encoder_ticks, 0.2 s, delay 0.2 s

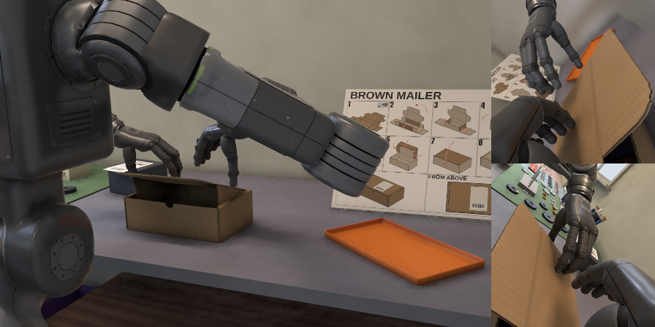R joints 43 46 -51 108 86 -50 -36, 436 -81 138, 15 28 -95, 22 93 31, 88, tips 15 -3 125, 21 98 126, 4 101 126, -13 103 122, -28 101 104. L joints 32 38 -39 105 81 -57 -44, 435 75 103, 16 -29 -94, -19 93 -32, 72, tips 17 -6 125, 20 -93 125, 4 -92 125, -13 -87 122, -27 -85 110. Torso joints 336. Base. Camera -586 -718 427, 85 47 -22, 48 -88 -4
2542,2571,1470,3280,3023,1477,1637,88,15,-3,125,21,98,126,4,101,126,-13,103,122,-28,101,104,2410,2482,1604,3241,2969,1402,1544,72,17,-6,125,20,-93,125,4,-92,125,-13,-87,122,-27,-85,110,336,0,0,2048

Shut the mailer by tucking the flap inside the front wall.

2545,2581,1483,3417,2747,1459,2045,96,16,-12,124,21,105,125,4,106,126,-13,107,122,-29,104,103,2409,2482,1601,3237,2966,1401,1541,77,15,0,124,21,-91,125,4,-92,125,-13,-87,122,-28,-90,109,335,0,0,2048
